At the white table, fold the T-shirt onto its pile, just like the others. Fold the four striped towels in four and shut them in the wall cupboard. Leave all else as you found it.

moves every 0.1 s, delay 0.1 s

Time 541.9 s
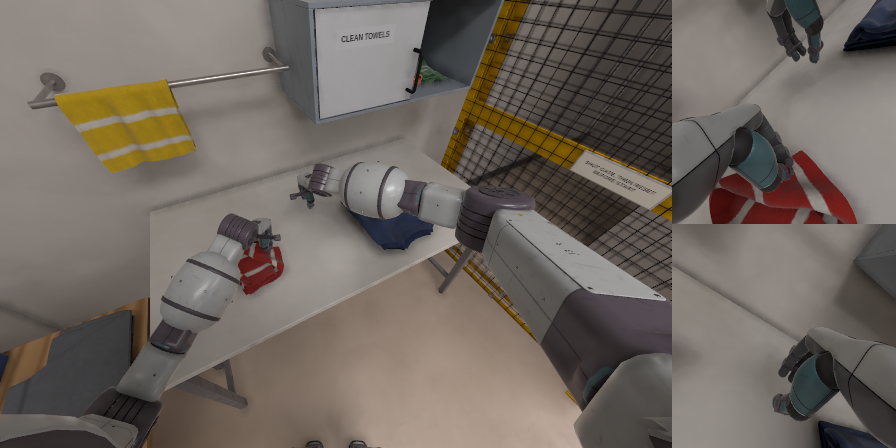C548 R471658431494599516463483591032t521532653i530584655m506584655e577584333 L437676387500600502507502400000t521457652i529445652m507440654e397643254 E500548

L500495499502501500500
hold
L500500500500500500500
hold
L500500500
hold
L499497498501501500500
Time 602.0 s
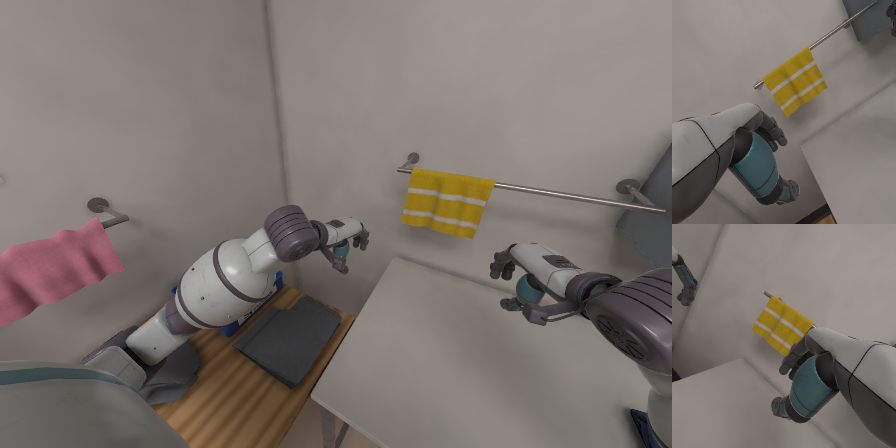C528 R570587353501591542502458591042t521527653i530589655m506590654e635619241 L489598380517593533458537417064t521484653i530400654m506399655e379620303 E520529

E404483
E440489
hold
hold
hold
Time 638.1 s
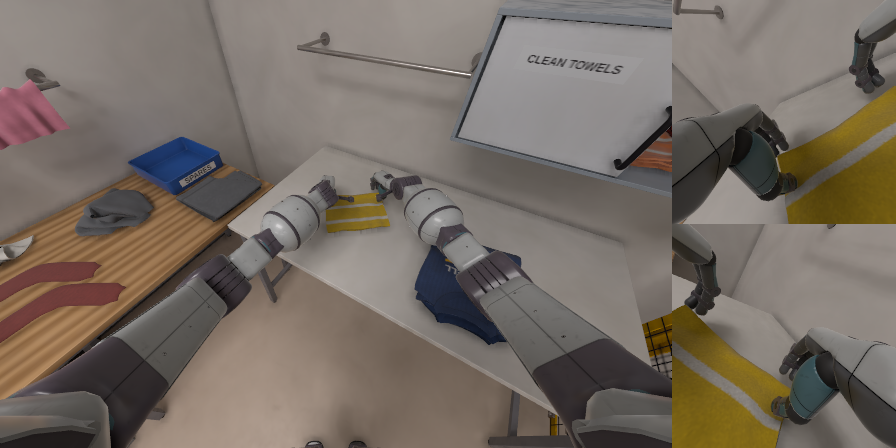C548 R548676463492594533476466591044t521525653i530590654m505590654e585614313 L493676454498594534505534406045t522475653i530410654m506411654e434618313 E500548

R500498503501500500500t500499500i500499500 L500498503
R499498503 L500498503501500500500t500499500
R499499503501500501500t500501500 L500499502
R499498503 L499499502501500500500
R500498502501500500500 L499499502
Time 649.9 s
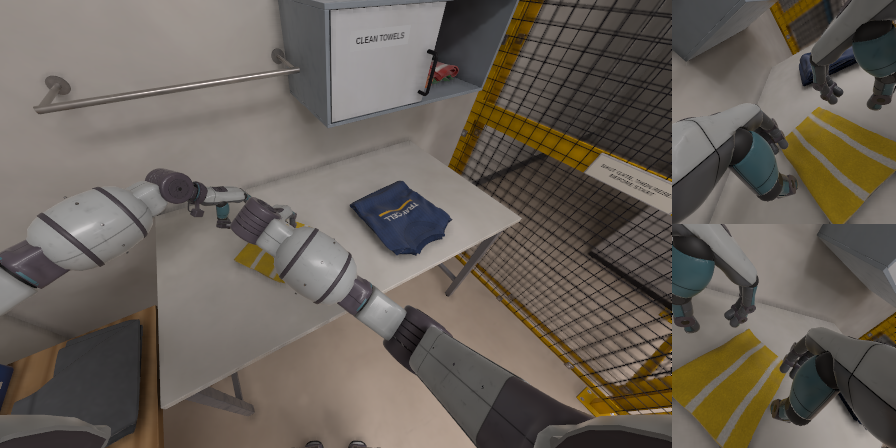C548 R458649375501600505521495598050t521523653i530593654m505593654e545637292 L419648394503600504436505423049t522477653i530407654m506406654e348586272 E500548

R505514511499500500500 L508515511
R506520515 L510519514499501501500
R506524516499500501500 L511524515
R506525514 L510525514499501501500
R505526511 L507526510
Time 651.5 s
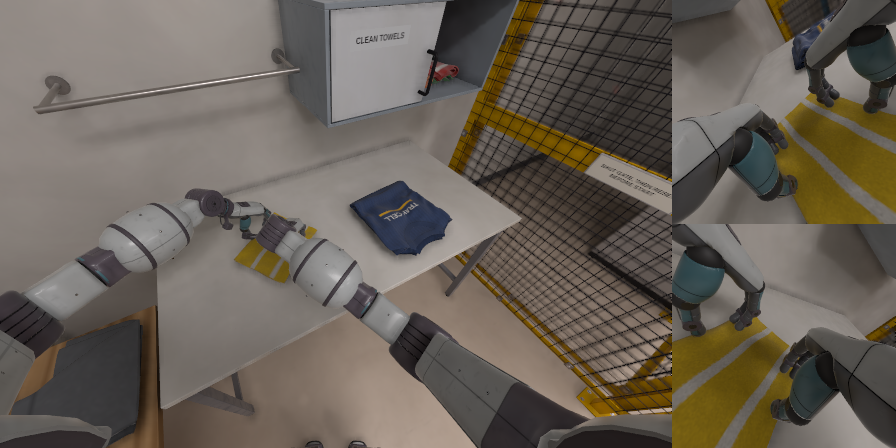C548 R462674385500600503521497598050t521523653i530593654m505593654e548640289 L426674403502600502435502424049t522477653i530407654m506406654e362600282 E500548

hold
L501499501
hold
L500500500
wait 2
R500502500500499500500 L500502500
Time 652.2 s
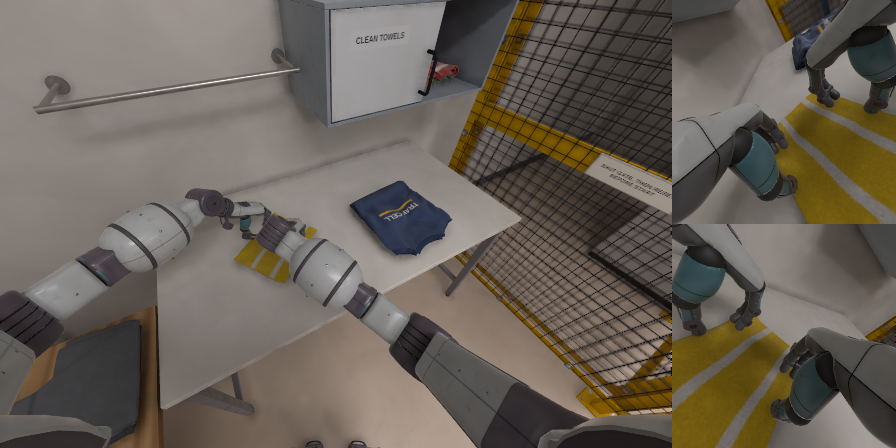C548 R462674385500600503521497598050t521523653i530593654m505593654e548640289 L426674404502600502435502424049t522477653i530407654m506406654e362600282 E500548

R500504500 L500504500
R500507500499499500500 L500507499
R499508501 L500509499
R499509501500498500500 L500510498
R499510500 L500510498
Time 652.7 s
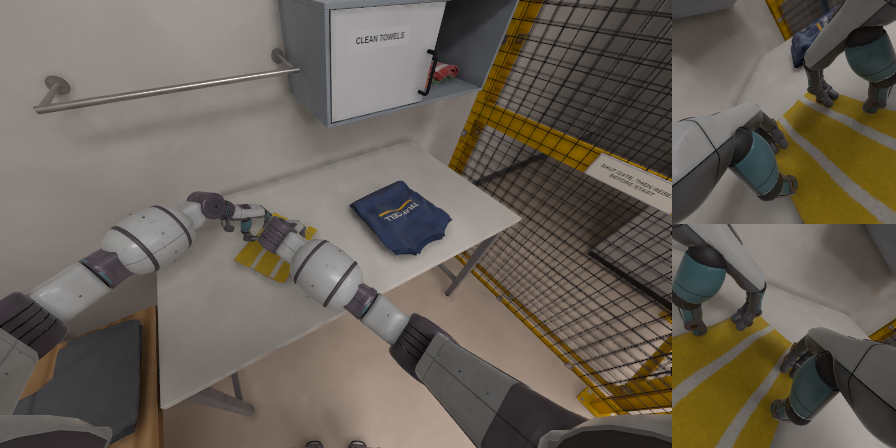C548 R462678386500600502518498598050t521523653i530593654m505593654e548640288 L426678403502600502435502424049t522477653i530407654m506406654e363602282 E500548

R500508500500499500500 L500508499
R499505500500499500500 L500505499
hold
Lt500501500
hold
Rm501501500
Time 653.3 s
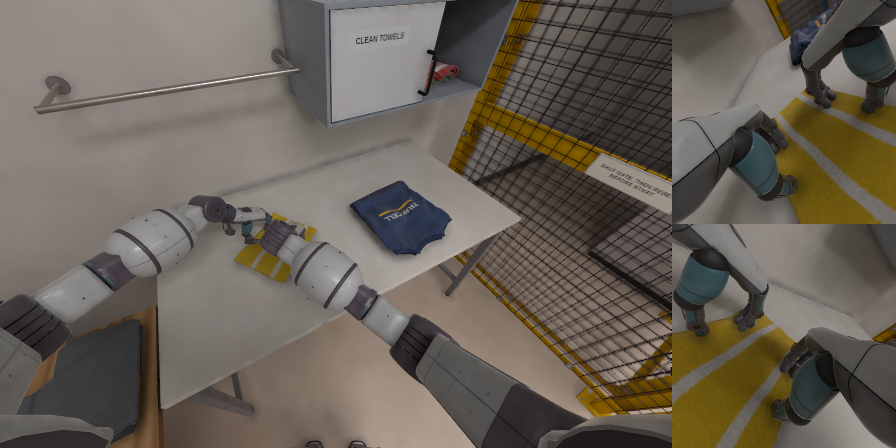C548 R461680386500600502517498598050t521523653i530593654m506593654e548640288 L426680403501600502435502424049t522476653i530407654m506406654e363603282 E500548

Rt500499500 Lm500501500
R500503500 L500502500t499502500
Rt500499501 L500503501
R500503500
Rt500498501 Li500500501
L499502500t500501501
hold
Rt500501500i500499500m499499500 Lt500500501i500502500m500501500
Rt500505500i500495500m499496500 Lt500496500i500506500m500505500
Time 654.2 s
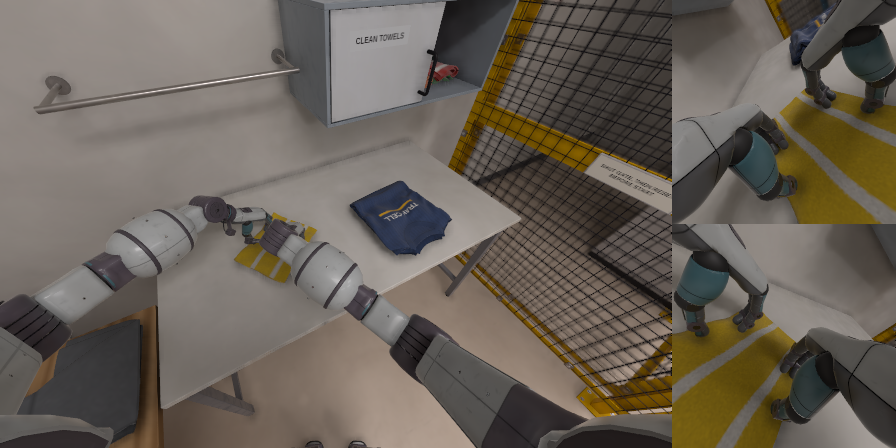C548 R461680386500600502517498598049t521524654i530593654m506593654e548640288 L426680403501600502435503424049t521477654i530407655m506407654e363603282 E500548

Lt500494499i500507499
Rt500505499i500495500m500496500 Li500507499m500505500
Rt501506499i500495500m500496500 Lt500495500i500506500m500505500
Rt501505500i500495500m500496500
Ri500495500m500496500 Lt500496500i500505500m500504500
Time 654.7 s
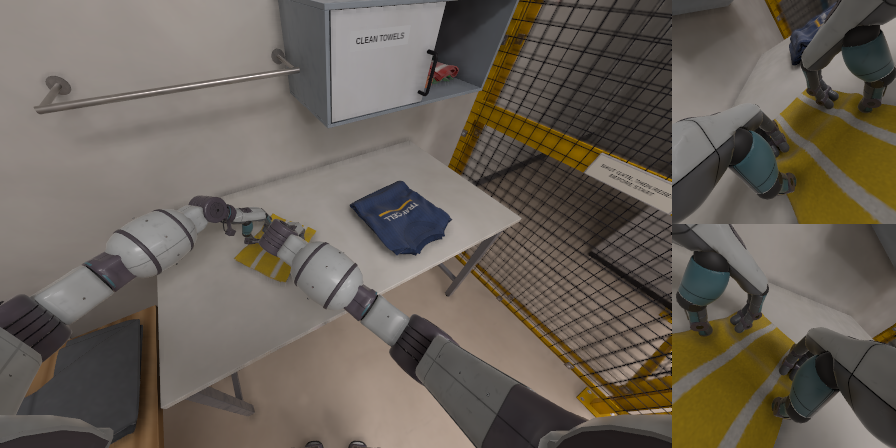C548 R461680386500600502517498598038t521529653i530587655m505588654e548640288 L426680403501600502435502424036t521472653i530416655m506415654e363603282 E500548

Rt500503500i500495500m500496500 Lt500495500i500506500m500504500
Rt500505500i500495500m500496501 Lt500495500i500506500m500504501
Ri500494500m500496501 Lt500495500i500506500m500504501
Rt500505500i500494500m500495500 Lt500494500i500507499m500505500
Rt500505500i500494500m500494500 Lt500494499i500508499m500506499
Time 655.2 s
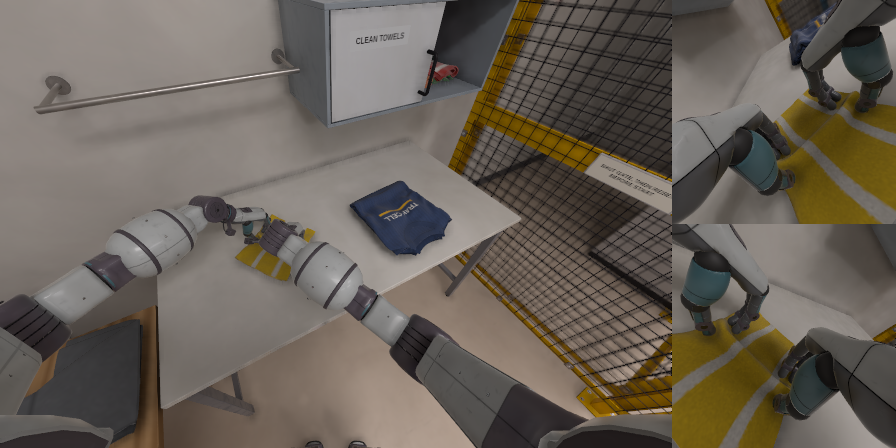C548 R461680386500600502517498599026t521534653i530579655m506581655e548640288 L426680403502600502435503424023t521466654i530424655m506421655e363603282 E500548

Rt500505500i500493500m500494500 Lt500494500i500507500m500506500
Rt501505500i500493500m500495500 Lt500495500i500506500m500505500
Rt501506500i500492499m500494500 Lt500495500i500507499m500505500
Rt500506500i500491499m500494500 Lt500494500i500508499m500506500
Rt500507499i499492499m500494499 Lt500493499i500508499m500506499
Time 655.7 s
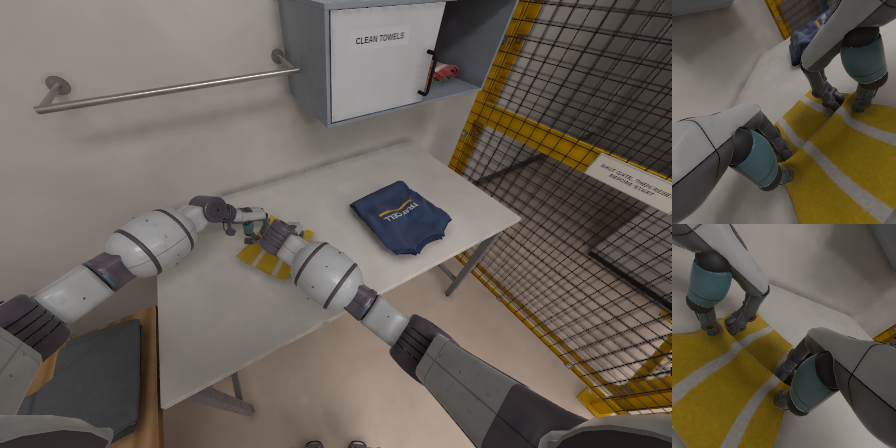C548 R461680386500600503517498599014t521539654i530572655m506573655e548640288 L426680403502600502435503424011t521461654i530431655m506427655e363603282 E500548

Rt500503499i499492499m500494499 Lt500497499i499504499m500507499
Ri499497499m500494499 Li499502499m500504499
Rm500494499 Lt501484496i499511496m500505497
Rm500494500 Lt503472491i499519493m500508496
Rt501514496i500488496m501496498 Lt504464486i499525489m500511494
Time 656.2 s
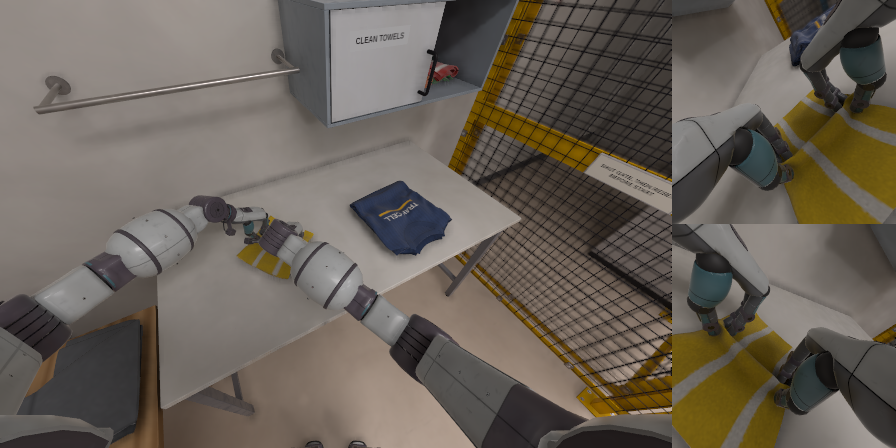C548 R461680386500600503517497599009t521539654i530569656m505568655e548640288 L426680403502600502435503424005t521458654i530434655m506431655e363603282 E500548

Rt503526492i499480493m501493496 Lt504465486
Rt504535486i499475489m501490493 Li499524489
Lm501511495
Rt504534486i500476489
Rm501490495 Li499525489
Lt504465486m501511495
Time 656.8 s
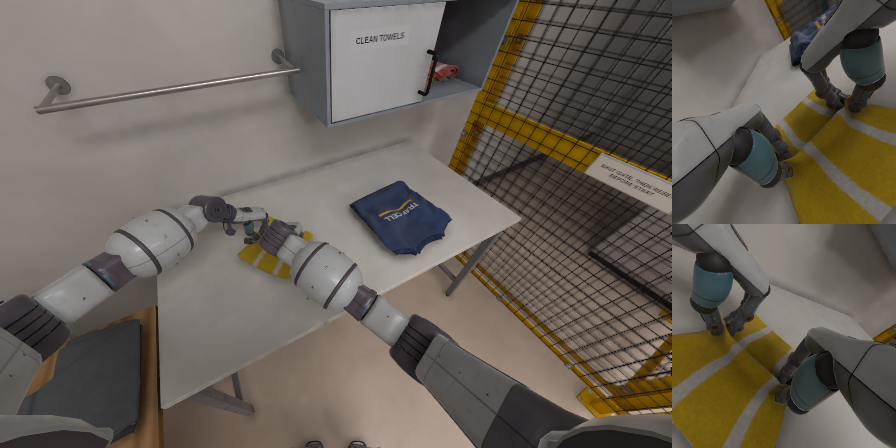C548 R461680386500600503517497598003t521542653i528566655m506566654e548640288 L426680403502600502435503424002t521457654i530435655m505432654e363603282 E500548

hold
Lt504465485m501512494
Lt504464485i499525488
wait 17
R502502500 L498501501
R502499500 L498498501
R502494500 L497493501
R502489500e503497505 L498488501
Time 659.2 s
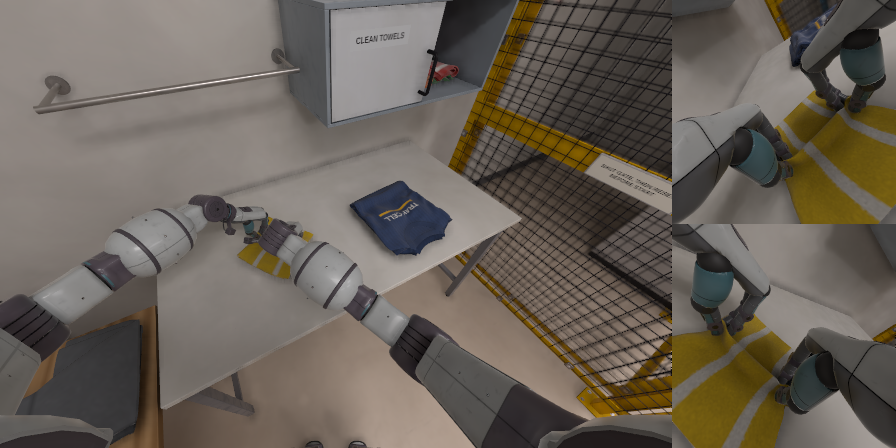C548 R461678385500600502517498598003t521542653i528566655m507566654e548640288 L426678402502600502435502424001t521456654i529435655m505434654e363602281 E500548

R502485500e503496506 L498484501e494490501
R501484499e501496504 L499483500
R501484499 L499483501
R501486499 L498485501
R501490499 L498489501
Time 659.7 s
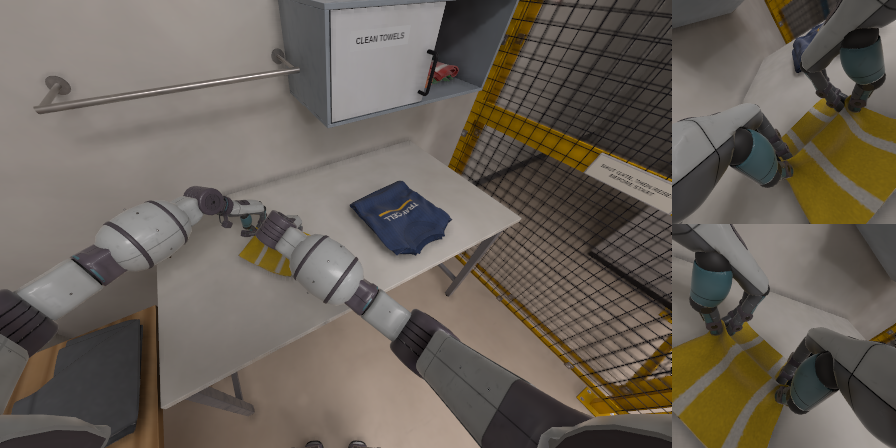C548 R461670386500600503517497598003t521542653i528566655m507566654e548639291 L426670403502600502435503424001t521456654i529435655m505435654e360598282 E500548

R501494500 L498492501
R501498500
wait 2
R501501499
L499499501
R501498499 L499497501
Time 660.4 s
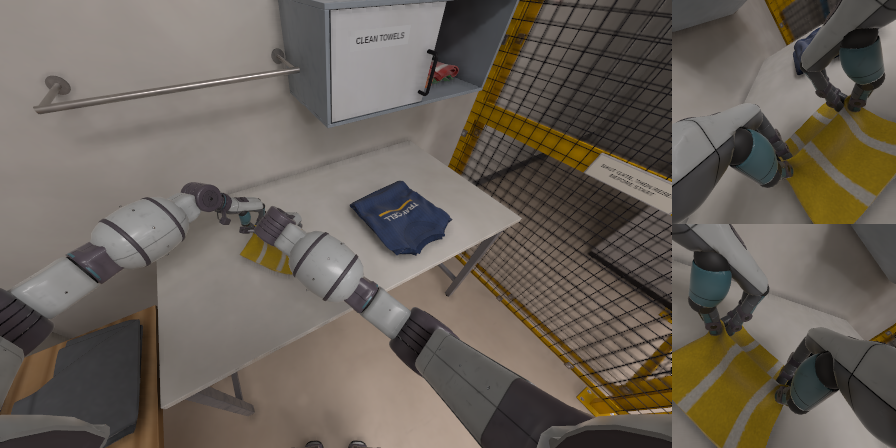C548 R461668386500600503517497598003t521542653i528566655m507566654e548638291 L426668403502600502435502424001t521456654i529435655m505435654e360597282 E500548

R501495499 L498493501
R501489498 L498487500
R501484498501500500500 L499483499
R501481498 L499480499501500500500
R502481497500500499500e502496506 L500480499
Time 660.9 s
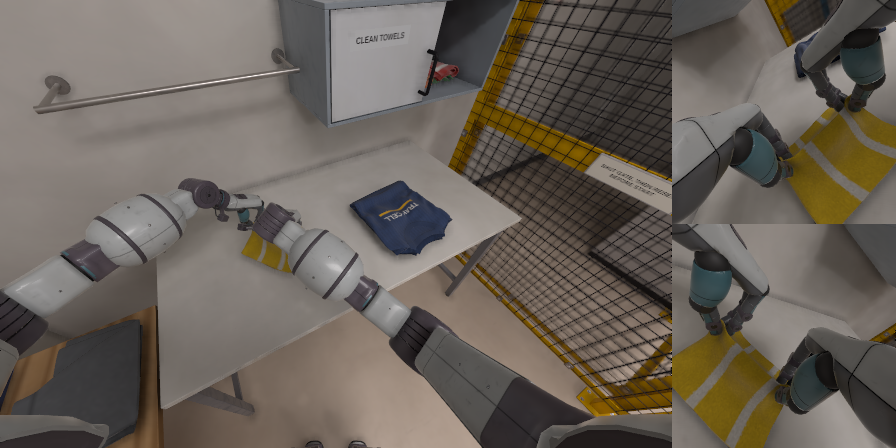C548 R461661385500600504517496598003t521542653i528566655m507566654e548638292 L426661402502600502435503424001t521456654i529435655m505435654e358595281 E500548

R503481496e502496507 L500480498
R504482496500500499500e502497505 L501480497500500499500
R504482495e503498503 L502481496
R506482493 L503480494501500500500
R507483491501500500500 L504481493501500500500
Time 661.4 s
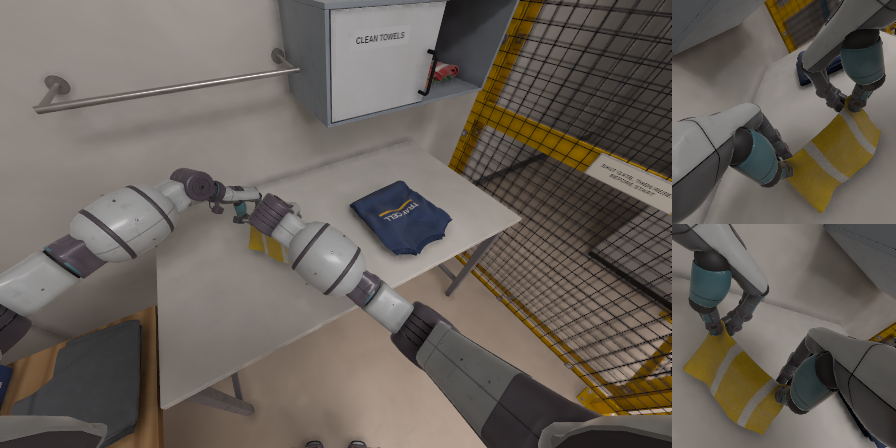C548 R463652383500600504517496598003t521542653i528566655m507566654e550636294 L428652400503600503435504424001t521456654i529435655m505435654e355591280 E500548

R507485490i501475489 L505484492
R506489492 L504488494500500499500
R504493495 L502492496
R503498498t504534486m500489495
L499498500
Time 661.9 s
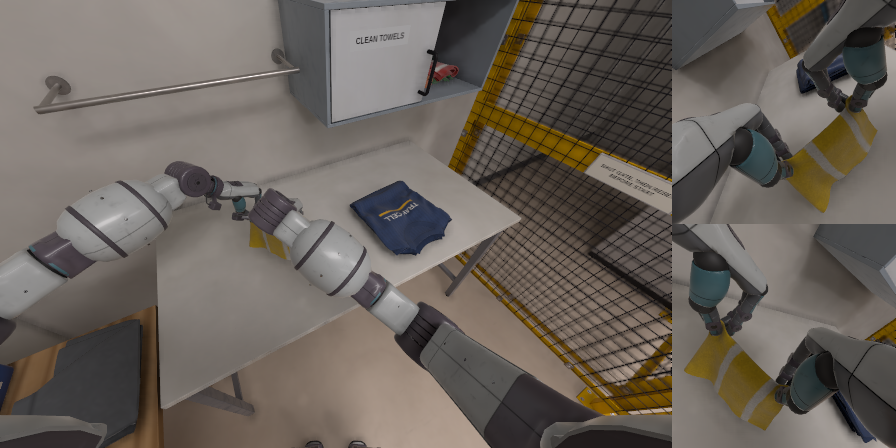C548 R465646380500600505517495598003t521542653i528565655m507566654e551637294 L430646397504600504434505425001t521456654i529435655m505435654e353589278 E500548

R501500500500500499500
hold
hold
hold
hold
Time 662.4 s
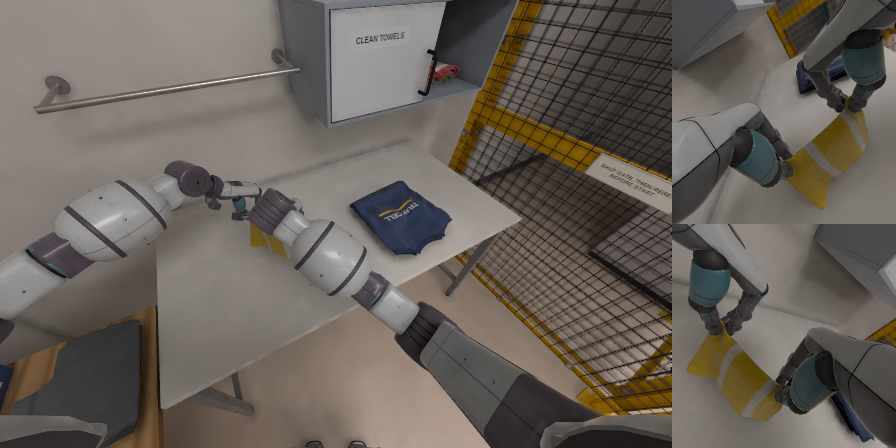C548 R465645380501600506517494598003t521542653i528565655m506565654e551637294 L430645396504600503434505425001t521456654i529435655m505435654e353589278 E500548

hold
hold
hold
hold
hold
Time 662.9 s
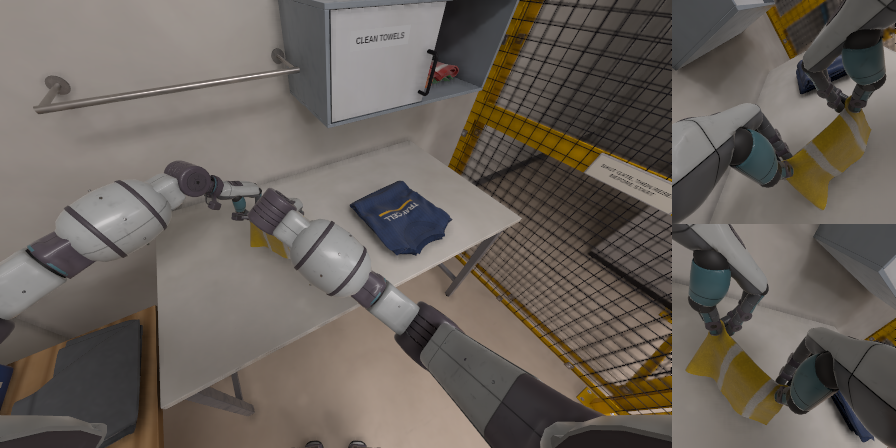C548 R465645380501600505517494598003t521542653i528565655m506565654e551637294 L430646396504600503434505425001t521456654i529435655m505435654e353589278 E500548

hold
hold
hold
hold
hold
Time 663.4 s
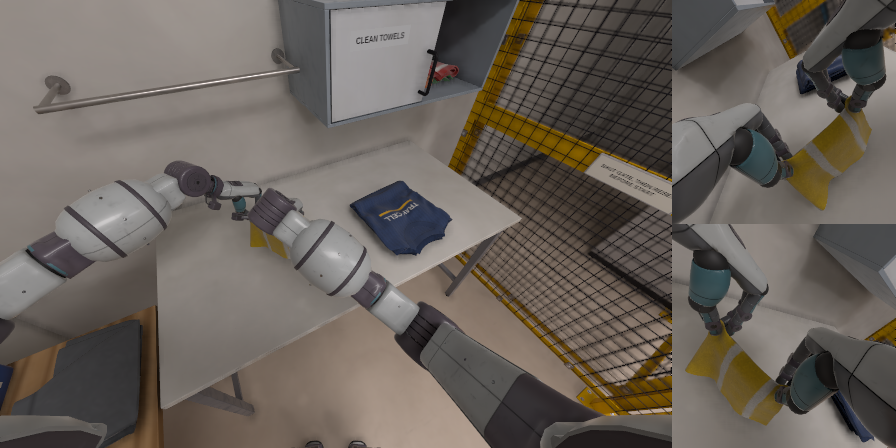C548 R465645380501600505517494598003t521542653i528565655m506565654e551637294 L430646396504600503434505425001t521456654i529435655m505435654e353589278 E500548

hold
R502501503 L500500504501500500500
R503501506501500499500 L502500507502500500500
R506500511502500498500 L504499512503500499500
R508500515503500498500 L506499516504500499500
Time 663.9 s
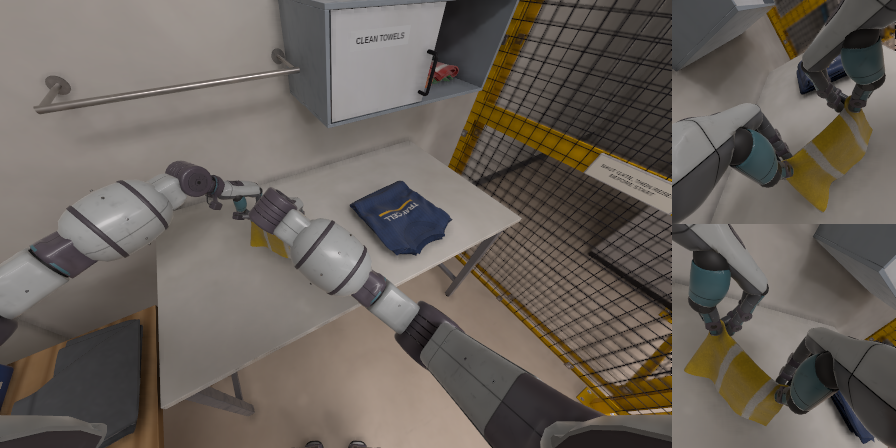C548 R466645382502600507517493598003t521542653i528565655m506565654e552636295 L431646399504600506434507425001t521456654i529435655m505435654e354590280 E500548

R509501517504500498500 L507499518504500499500
R510501517504500498500i500475489 L507499519505499498500
R509500518505500498500e509494508 L507499519505499498500
R509500517505500497500t504535486 L507499518505500498500
R509502517505500497500 L507500518506500498500
